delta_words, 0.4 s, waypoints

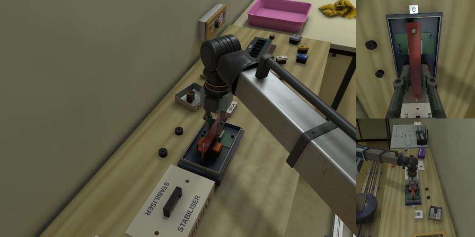R 86 529 555, 0 100 0, 89 0 -46, 21. Camera 639, -2 67 75, 100 3 0

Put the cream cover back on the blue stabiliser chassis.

R up 4 tipaway 0 open 13
